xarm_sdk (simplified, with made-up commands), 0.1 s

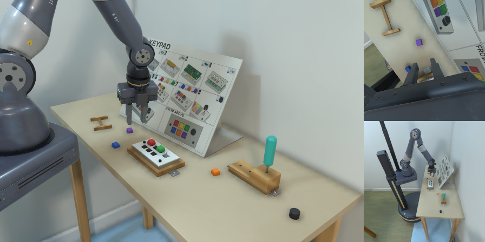R 378 -127 871, 6 16 -99, 79 -61 -5, 34. Camera -389 -670 1308, 81 40 -43, 45 -89 1
arm.set_servo_cartesian([377.8, -127.5, 870.7, -177.3, -9.4, 51.6])
arm.set_gripper_position(261)

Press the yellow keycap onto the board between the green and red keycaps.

arm.set_servo_cartesian([405.8, -80.1, 869.5, -177.4, -7.1, 47.0])
